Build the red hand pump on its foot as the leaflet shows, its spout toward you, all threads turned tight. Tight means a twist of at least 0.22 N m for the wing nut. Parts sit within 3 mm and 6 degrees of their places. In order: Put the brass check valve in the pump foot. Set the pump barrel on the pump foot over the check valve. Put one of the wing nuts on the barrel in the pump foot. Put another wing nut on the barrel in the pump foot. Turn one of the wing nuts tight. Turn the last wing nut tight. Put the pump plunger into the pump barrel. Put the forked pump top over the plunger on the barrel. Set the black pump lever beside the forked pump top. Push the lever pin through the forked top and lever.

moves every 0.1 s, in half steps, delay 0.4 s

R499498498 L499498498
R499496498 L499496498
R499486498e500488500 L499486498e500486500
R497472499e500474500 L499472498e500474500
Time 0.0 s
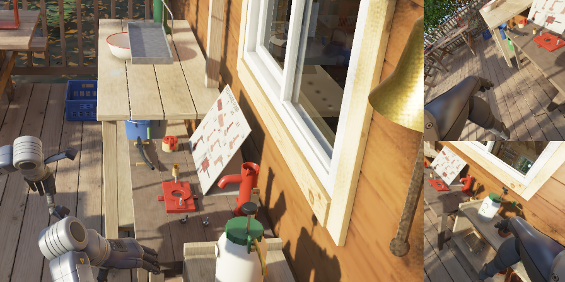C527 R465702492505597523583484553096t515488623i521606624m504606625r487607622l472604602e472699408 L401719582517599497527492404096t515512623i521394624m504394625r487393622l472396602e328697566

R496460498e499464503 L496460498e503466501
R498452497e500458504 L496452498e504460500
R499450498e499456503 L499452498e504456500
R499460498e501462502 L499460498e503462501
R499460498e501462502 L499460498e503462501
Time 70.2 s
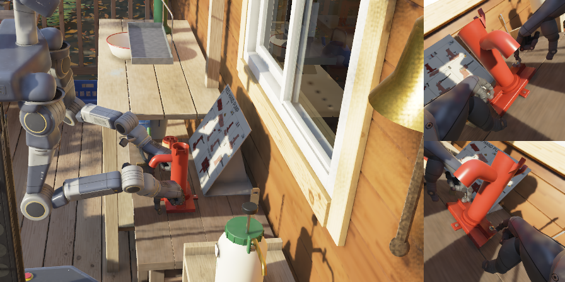C527 R479763649514596522580476555050t515505624i514596624m506544574r490540566l479540560e380744615 L470764694521596483406524525049t515494625i514403624m507457574r490460566l479461559e375733757

R494500502i504484502 Li499518501
Ri504483502 L493498500i499519501
R490500504i505483501 L491498501i500521501
Ri505482501 Li500521501
Ri505482501 Li500522501
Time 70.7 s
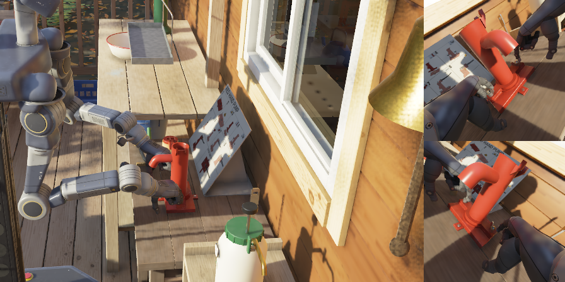C527 R478763649514596522580476555049t515505624i512595624m506544574r490540566l479540560e378743616 L469764695520596483406524526050t515494625i516402624m507457574r490460566l479461559e373732759

Ri504482501 Li500523501
Ri503483500 Li500519500
Li499515499
R494500506i502496500 Li499493500
R496500505i500507500 L498500504i499486500
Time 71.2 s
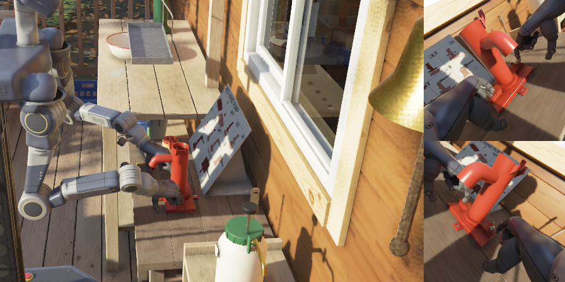C527 R478763649514596522580475554045t515505624i515587625m506544574r490540566l479540560e378743616 L469764694520596483406524526045t515494625i516412625m507457574r490460566l479461559e373732759

R494500506i498512500 L495500508i500485500
R491500508i497512500 L493498511i500490500
R490498514i498512500 L495498515i500490500
R492498517i499512499 L498498515i499491500
R495498518i499512499 L498500515i499492499
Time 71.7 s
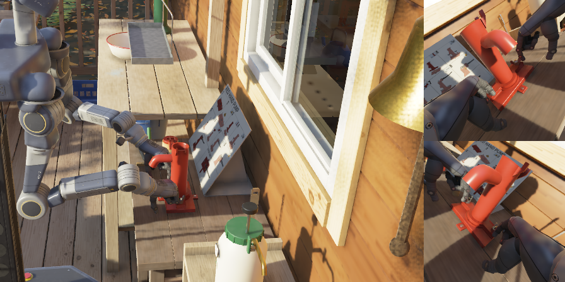C527 R477763650514597522580476555040t515506624i517577626m506544574r490540566l479540560e377743616 L468764695520596483406524526041t515494625i515420625m507457574r490460566l479461559e372732759

R496500512i500502500 L499500513
R495498508i500498500 L498498508i500502500
R496498505i501496500
hold
L497500499i500502500
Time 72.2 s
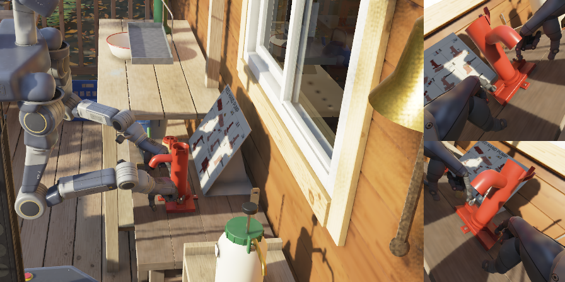C527 R475763653514597522580476555047t515505624i514592625m506544574r490540566l479540560e376743615 L467764699520596483406524526047t515494625i515408625m507457574r490460566l479461559e370730762

hold
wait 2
R503498505 L506498506
R510498512 L514498510
R518500517 L521500510
R523500514 L524500508
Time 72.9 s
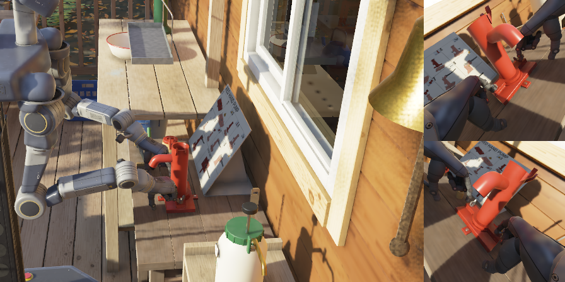C527 R475763654514596522580476555046t515505624i515588625m506544574r490540566l479540560e375743615 L467764700520596483406524525045t515494625i515412625m507457574r490460566l479461559e370729763

R525498506 L523500499
R519498497 L520498490
R512498492 L511498488
R504500491 L502498492
R498500494 L497500495
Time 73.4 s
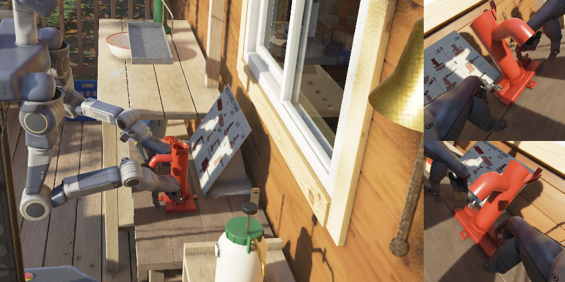C527 R478763657514597522580476555046t515505624i515588625m506544574r490540566l479540560e380744614 L471764702520596483406524526045t515494625i515412625m507457574r490460566l479461559e373728764

R498500497 L496500498i501496500
Ri498500500 Li501496500
Li501496500
hold
Li501496500
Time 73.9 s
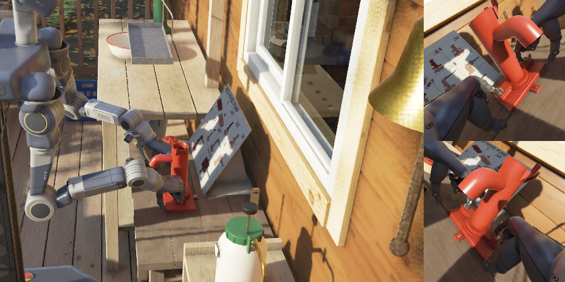C527 R481763657514596522579476556046t515505624i516588625m506544574r490540566l479540560e383744614 L474764701521596483406524525044t515494625i514414625m507457574r490460566l479461559e376729763

Ri498500500 Li501496500
Ri498500501
L500498496i501495500
R503500493 L502498492
R507500489 L504498488
R509500485 L505498482i501494499
R510500479i498500499 L505500478i502492499
R513500475 L504500473
R513502473 L502502470i504488499
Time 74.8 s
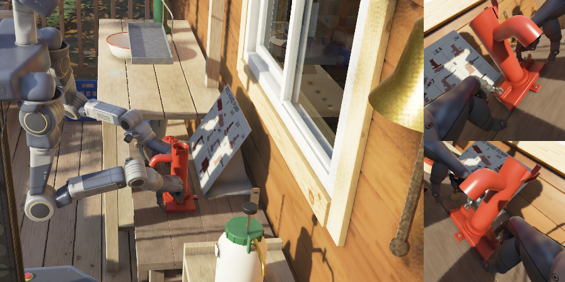C527 R481763657514596522579476556046t515505624i515588626m506544574r490540566l479540560e383744614 L474764701521596483406524525044t515494625i515414626m507457574r490460566l479461559e376729763

R513500473i496501499 L501502468i505485499
R513500473i493501499 L500502467i505483499
Li506482499
Ri491499499 Li506480499
Li507478499
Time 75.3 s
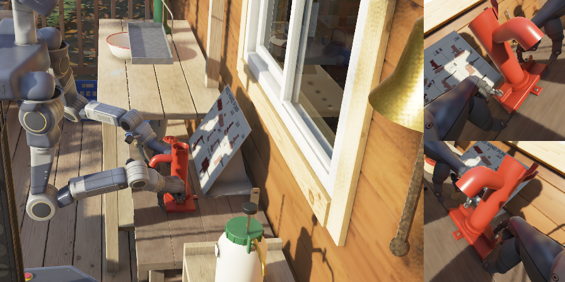C527 R482763656513597523578476558045t515505624i519588626m506544574r490540566l479540560e385744615 L475763700521596484406525523042t515494625i513419625m507457574r490460566l479461559e378731760

Ri490498498 Li508477499
Li509476498
Ri490497498 Li510474498
R516498473i489496499 Li511473497
R516498473 Li511472496
Ri490495499 Li512471495
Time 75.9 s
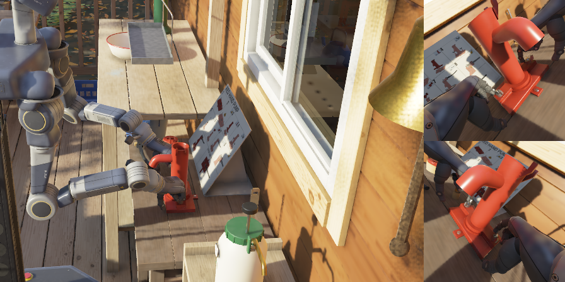C527 R482763655512597523577476559047t515505624i519590625m506544574r490540566l479540560e385744615 L475763700522596485406525522041t515494625i513419625m507457574r490460566l479461559e377732759

R514498477t500506500i494497500 L501502471i513470495
R501496490t500512500i496498500 L493500485i514469495e502482525
R489494502t500512500i497498500 L487496499i515469495
R484486505t500511500i497499500 L484484505i514471494
R482470502t500509500 L485468510i511474494
R489450493500504500500t500508500i499501500 L484448512499506498500i509478494
R504438481498504497500t500497500i500497500 L486442523498502501500i504487496
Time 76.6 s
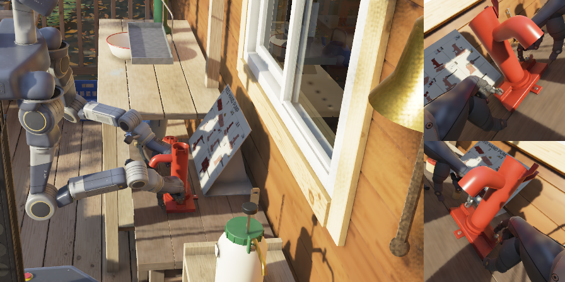C527 R481763656513597522578476558040t515513624i517591625m506544574r490540566l479540560e384744614 L474764701521597485406524522045t515494625i516413626m507457574r490460566l479461559e377731760

R532438465494506494500t501500499i501491500m500500499r500500498l500500499 L494460554499494506500i491517504
R555444456490508492500t500501500i500496500m500500501r500501500l500499500 L498478575497488507500i489523505
R568446450489508490500t500502500i500491500m500500501r500501500e577498484 L500486590496486509500i491520503
R573446447489506486500t500501501i500488500m500500501r500500501e580492477 L500490597498484511500
R574446446487498482500t500502500 L499490600498482511500
